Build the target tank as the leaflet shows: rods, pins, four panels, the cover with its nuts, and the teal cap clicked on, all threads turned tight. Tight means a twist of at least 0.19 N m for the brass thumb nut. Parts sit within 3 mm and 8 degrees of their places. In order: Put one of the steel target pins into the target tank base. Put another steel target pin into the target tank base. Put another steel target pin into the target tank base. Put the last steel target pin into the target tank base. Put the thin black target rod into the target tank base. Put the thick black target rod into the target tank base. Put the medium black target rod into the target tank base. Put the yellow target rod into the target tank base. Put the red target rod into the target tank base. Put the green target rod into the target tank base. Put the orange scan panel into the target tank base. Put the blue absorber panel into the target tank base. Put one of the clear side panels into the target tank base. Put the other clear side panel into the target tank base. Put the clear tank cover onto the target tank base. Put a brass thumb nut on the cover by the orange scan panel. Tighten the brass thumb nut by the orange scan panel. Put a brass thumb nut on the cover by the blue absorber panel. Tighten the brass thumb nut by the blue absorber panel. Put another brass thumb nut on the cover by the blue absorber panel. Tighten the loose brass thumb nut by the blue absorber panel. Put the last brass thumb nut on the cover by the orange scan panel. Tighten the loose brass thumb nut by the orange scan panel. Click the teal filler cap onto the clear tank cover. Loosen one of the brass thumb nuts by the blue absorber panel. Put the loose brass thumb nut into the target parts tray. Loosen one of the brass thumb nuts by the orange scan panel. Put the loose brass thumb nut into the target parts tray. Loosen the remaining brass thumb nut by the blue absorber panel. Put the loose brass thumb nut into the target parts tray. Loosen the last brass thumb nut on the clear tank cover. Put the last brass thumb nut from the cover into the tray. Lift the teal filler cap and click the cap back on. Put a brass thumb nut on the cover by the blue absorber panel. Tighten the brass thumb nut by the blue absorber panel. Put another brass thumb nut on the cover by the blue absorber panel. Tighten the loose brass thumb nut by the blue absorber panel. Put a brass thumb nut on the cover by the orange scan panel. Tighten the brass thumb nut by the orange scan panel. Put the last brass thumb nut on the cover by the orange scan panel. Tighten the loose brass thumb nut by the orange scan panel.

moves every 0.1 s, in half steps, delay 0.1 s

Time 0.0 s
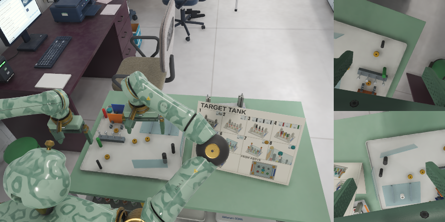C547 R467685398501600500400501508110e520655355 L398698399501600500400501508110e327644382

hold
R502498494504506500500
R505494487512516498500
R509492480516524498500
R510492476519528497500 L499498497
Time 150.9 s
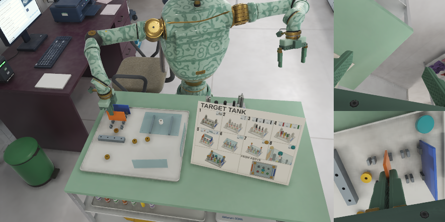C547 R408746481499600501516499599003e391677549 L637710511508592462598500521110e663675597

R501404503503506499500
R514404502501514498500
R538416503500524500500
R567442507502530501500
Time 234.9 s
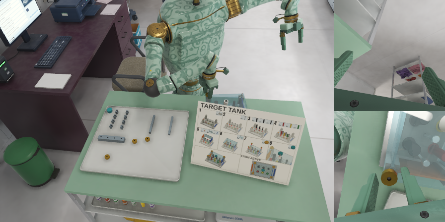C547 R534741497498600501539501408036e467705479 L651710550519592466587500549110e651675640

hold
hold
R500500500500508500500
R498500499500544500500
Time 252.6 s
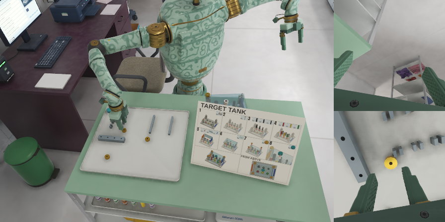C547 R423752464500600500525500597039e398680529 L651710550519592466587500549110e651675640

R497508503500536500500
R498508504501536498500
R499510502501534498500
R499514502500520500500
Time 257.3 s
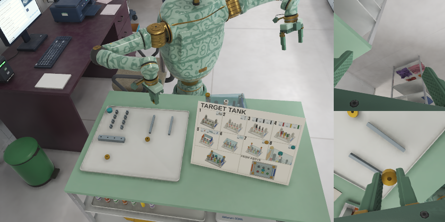C547 R468729479500600501433499575022e405679513 L651710550519592466587500549110e651675640

R567500522500462500500
R566500519500464500500
R564498519500464500500e546500448
R565498517500462500500
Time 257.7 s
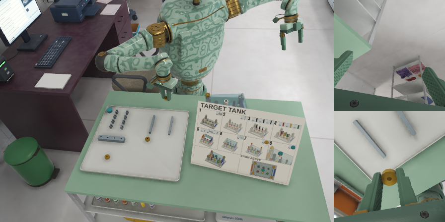C547 R483728483499600501415499553022e413681502 L651710550519592466587500549110e651675640

R568498514501462498500
R567500511501464498500
R568498509500464500500
R569498507500462500500
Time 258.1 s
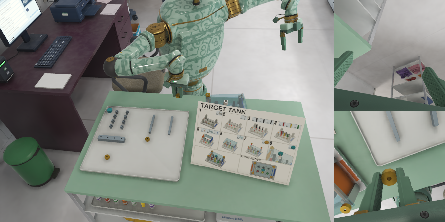C547 R497728486499600501404499527022e426682491 L651710550519592466587500549110e651675640

R568498503501462498500
R567500500499464497500
R566498498498464499500
R567498496500462500500
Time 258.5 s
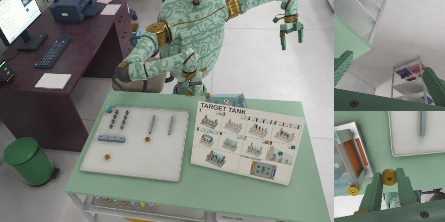C547 R512728487499600501400499499022e441683482 L651710550519592466587500549110e651675640

R568498494501462498500
R567500491499464497500
R565500486498464499500
R565498484498462499500
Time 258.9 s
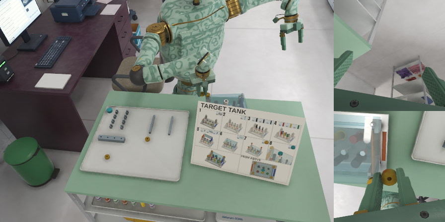C547 R527728485498600501404499471022e456685477 L651710550519592466587500549110e651675640

R566498483499462497500
R563498479499464497500
R562500477498464499500
R563500475498462499500
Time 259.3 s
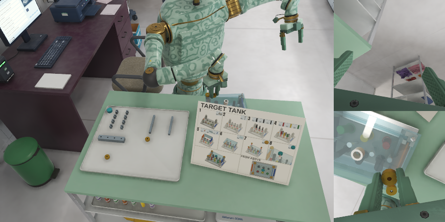C547 R541728481498600501416499446022e471687476 L651710550519592466587500549110e651675640

R561498474498462499500
R561498474498464499500
R562500472499464497500
R562500472499464497500
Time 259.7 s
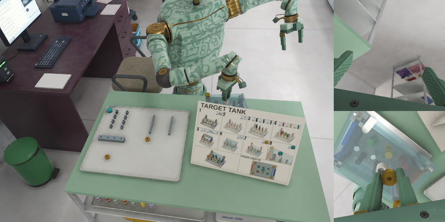C547 R555728476497600500435499424022e486689477 L651710550519592466587500549110e651675640

R561498469498464499500
R561498469496474498500
R562500472499488497500
R551504476
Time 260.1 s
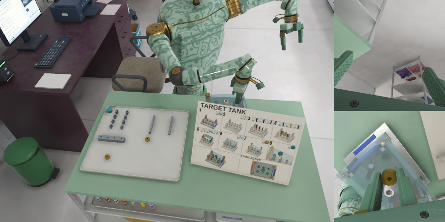C547 R569728470498600500455499411022e501691482 L651710550519592466587500549110e651675640

R533510484
R515512491
hold
hold
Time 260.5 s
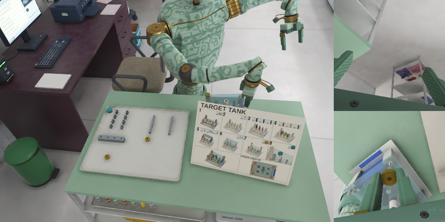C547 R577730467498600500457499410022e510692486 L651710550519592466587500549110e651675640

hold
hold
R500514500499500502500
R498528499
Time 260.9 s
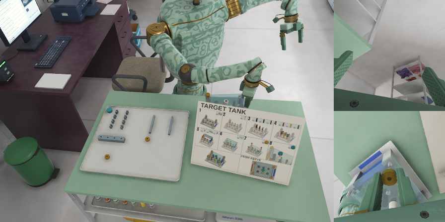C547 R577731466498600500456499410022e510692486 L651710550519592466587500549110e651675640

R498534499501500503500
R498532499
R498524499
R497516501
